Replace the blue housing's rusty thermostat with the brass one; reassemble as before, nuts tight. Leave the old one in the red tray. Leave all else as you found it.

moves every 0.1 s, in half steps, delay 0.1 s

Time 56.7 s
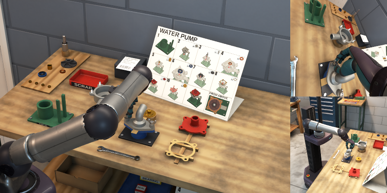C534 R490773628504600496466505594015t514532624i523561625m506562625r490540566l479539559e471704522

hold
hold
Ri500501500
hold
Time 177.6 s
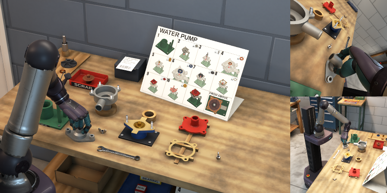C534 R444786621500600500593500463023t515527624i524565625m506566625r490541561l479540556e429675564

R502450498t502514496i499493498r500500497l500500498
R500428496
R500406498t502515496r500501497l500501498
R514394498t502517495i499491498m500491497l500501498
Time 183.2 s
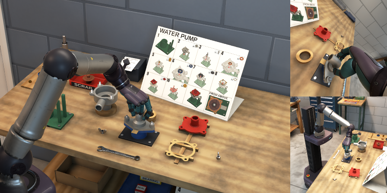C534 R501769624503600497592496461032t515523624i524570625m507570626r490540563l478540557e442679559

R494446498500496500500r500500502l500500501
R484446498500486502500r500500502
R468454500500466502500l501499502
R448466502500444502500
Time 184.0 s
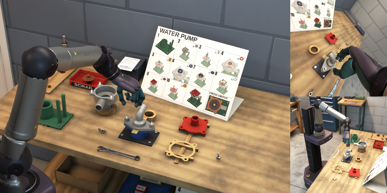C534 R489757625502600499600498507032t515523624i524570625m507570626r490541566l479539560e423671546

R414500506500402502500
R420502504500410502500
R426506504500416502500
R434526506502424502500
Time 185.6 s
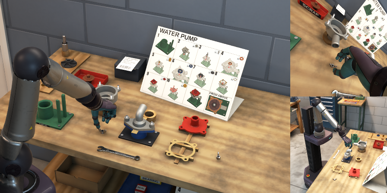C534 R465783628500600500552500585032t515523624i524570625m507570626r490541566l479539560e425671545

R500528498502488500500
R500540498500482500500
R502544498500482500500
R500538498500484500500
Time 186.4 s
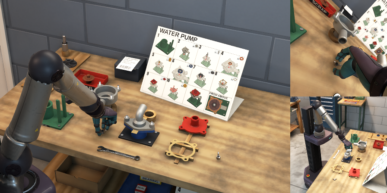C534 R465792628500600500541500591032t515523624i524570625m507570626r490541566l479539560e435674547

R500500498
hold
hold
Rt500504501i500496501m500494500
hold
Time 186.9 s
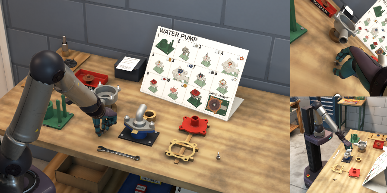C534 R465793628500600500540500591031t515524624i524570625m507570626r490541566l479539560e436675547

Rt500504500i500495500m500494500
Rt500506500i500493500m500494500
Rt500506500i500493500m500494500
Ri500493500m500494500
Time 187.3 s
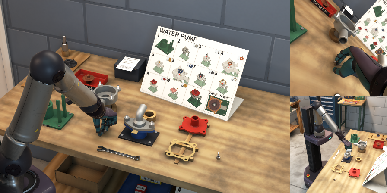C534 R465792628500600500540500591018t515529625i524563626m507561626r490541566l479539560e436675547

Rt500506499i500492499m500494499
Rt499506499i500492499m500494499
Rt499503500i499493500m500494500
Rt500504499i499498499m500499499
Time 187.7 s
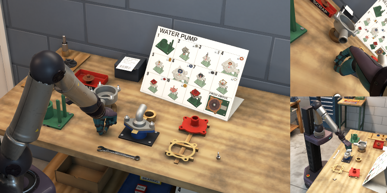C534 R465792628500600500540500591007t515533625i525556626m507555626r490541566l479539560e436675547

Rt501509497i499498498m499498498r500500498l500500498
Rr500500497
R500496498t501510497i499495498m500495498l501500497
R500490498t501509498r500500497
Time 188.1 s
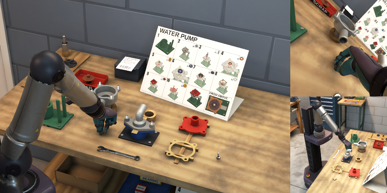C534 R465793627500600500540500591006t515534624i524556625m506555625r490541564l479539558e436675547

R500482498r500500497l501500498
R500476498l500500498
R498464498t501508498m499496499r500500497l500500498
R500450498t501507498i499496499r499501498l500501498
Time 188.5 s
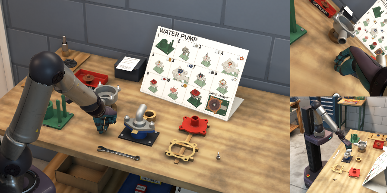C534 R465790627500600500540500591006t515534625i524556625m507555625r491540561l479539555e435674544

R500432498
R500412498m500497498l500501500
R506404498500488500500t501507498
R520404500500470500500e552532406
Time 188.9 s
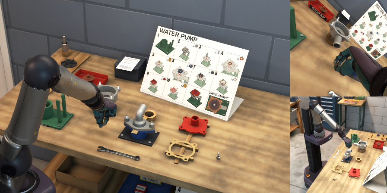C534 R465779627500600500540500591006t515534625i525556626m506554626r490541559l479541554e432673534

R540418500500448500500i498495498e613568397
R556440500502430500500t501508498m499496498e658606403
R566464500502418502500t501509497i499494498r500501499l500500499
R568484500502412502500
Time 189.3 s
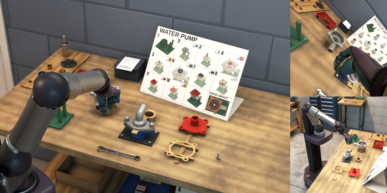C534 R471767628500600500513500599006t515534625i524556626m506554625r490541559l478541554e453687519

R570496502500410500500
R568500502500410500500t501508498r500501499
R562506502500416500500
R554510500500424500500
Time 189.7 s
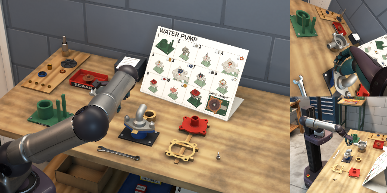C534 R483765628500600500464500593005t515534624i525555626m506554625r490542558l478541553e474709520

R540516500500442500500
R524520498500464500500
R510520498
hold
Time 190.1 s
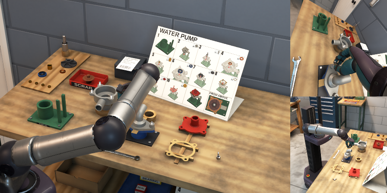C534 R489768628499600500438500578005t515534624i525555626m506554625r490543558l478541553e480718526

hold
hold
R498500500
hold
hold
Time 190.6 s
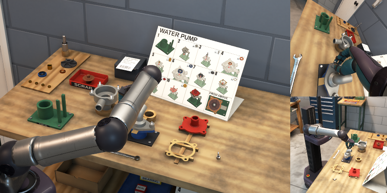C534 R490769628500600500437500577005t515534624i525555626m506554625r490543558l478541553e480718526

hold
R498500502
R498504504
R498506504
R498506502
R498506500
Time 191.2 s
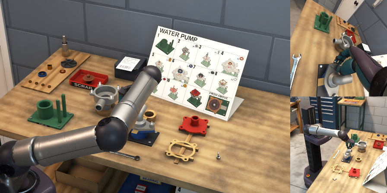C534 R490770629500600500437500577005t515534624i525555626m506554625r490543558l478541553e481719527

R498506500
R498508498
R498508498
R498506498
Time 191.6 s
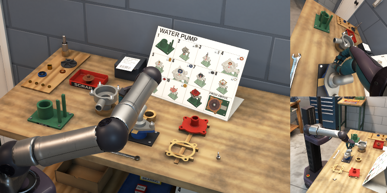C534 R490771629500600500437500577005t515534624i525555626m506554625r490543558l478541553e481719527

R498506500
hold
Ri497493498l500501499
R500500500
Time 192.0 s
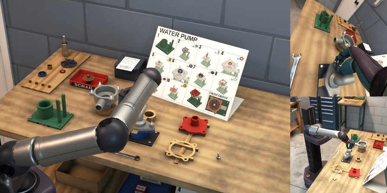C534 R489772629499600500437500577005t515534625i524556626m506553625r490543558l478542552e481719527

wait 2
Rt500504499i499496499m500499500
Rt499500500i500499500m500501500
Rt500498500i500502500m500502500
Rt500496500i500504500m500504500
Rt500496500i500504499m500505500
Rt500498500
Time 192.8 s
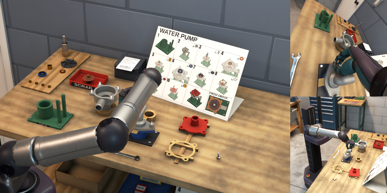C534 R490773629500600500437500577013t515530625i524560626m506557625r490543558l478542552e481720527

Rt500501500i500504500m500504500r500500502l500500501
Ri500502500r500498503l500500503
R494496496498500492500r500499503l501498505
R486492494492500476500r500497504l501499503e482464502
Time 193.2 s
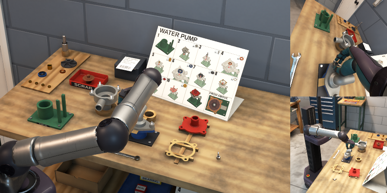C534 R490773629500600500437500577016t515531625i524563626m506561625r490541560l478541555e481719527

R484490494492524472500i500499500r500498504l500500502
R488492496498566484500l500500502
R494496498508604496500r500500502
R498498500514624500500
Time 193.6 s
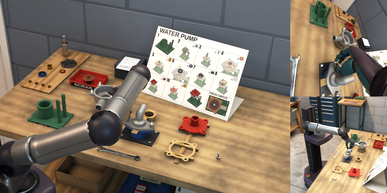C534 R488771628510599495461508592015t515531625i524562626m506561625r490539564l478540558e473707522

R498500502514626496500r500501501
R496500504512614492500r500501501l500499501
R496500502510600488500
R498500502508590486500m501500501l501499501e335388613
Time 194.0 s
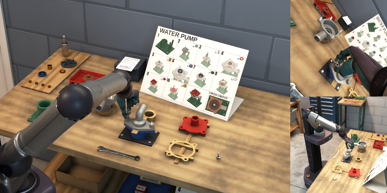C534 R488772629510599495525503597016t515531625i524562626m506562625r490540566l478539559e451683529

R500496500510584484500e351418609
R500494500510578484500t501501499
R500492500510574482500t501502499
R500492500510574482500m500499499e438484566
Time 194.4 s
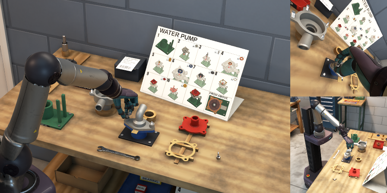C534 R488772629515599493564496577017t514531624i524562626m507563626r490540566l479539559e429672546

R500494502512584480500e470498560
R502494502516594476500t501502500m499498498
R504496502520604474500m499497498
R504494502526618476500m499496498
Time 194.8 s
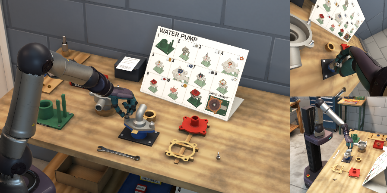C534 R488772630522597490591483537016t515531624i524562626m506563625r490540566l479539559e426673556

R504496500532628480500
R504496498534636482500
R504498496536640486500m500498500
R502498494536642490500t502504499
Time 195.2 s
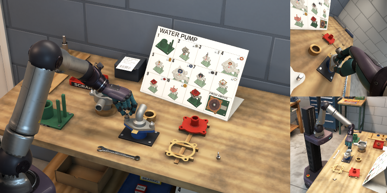C534 R490771630526596490589473464016t514530625i524562626m506561625r490540566l479539559e432679571

R502498494532624496500
R500500496522584498500t503505499
R500494498506526502500
R498474498488456502500e488478468
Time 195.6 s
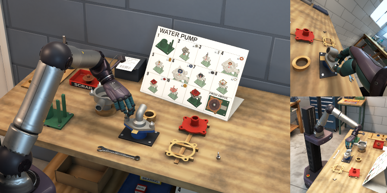C534 R490771629523597491557478421014t515532624i524562626m506561625r490540566l479539559e436685580

R496460500474400506500m500499500
R494460500464366508500e457438396
R494474500462352512500t501501500m500501500e451440384
R494490498462348516500t499498500e449446380
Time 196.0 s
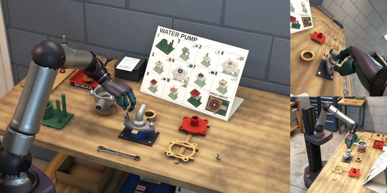C534 R490765630525596490592473473011t517535624i524562626m506561625r490540566l479539559e430677567

R494496496466356518500m500501500
R492498494474378518500
R494498494482400518500t499499500
R496498496488414518500
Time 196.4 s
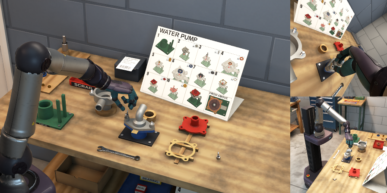C534 R488765629521597490588485545014t515533624i524562626m506561625r490540566l479539559e423671552

R500498496492422518500
R502496498494424516500
R504496496496426514500e558514438
R504496496496428514500
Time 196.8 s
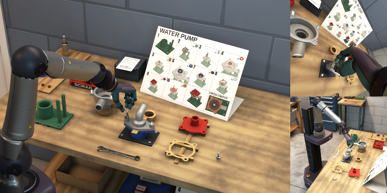C534 R488766629515599493562496578014t515532624i524562626m506561625r490540566l479539559e425671544

R502496496496426514500
R502494496496414514500
R502492494496398516500
R504492492494382512500
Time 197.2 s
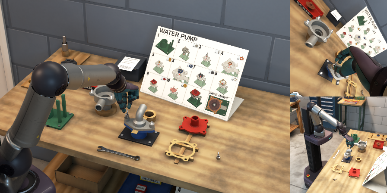C534 R488766629510599495521503598014t515532624i524562626m506561625r490540566l479539559e446680529

R502492492488366506500
R500498492482354498500
R498500494478346494500
R498512496478360496500
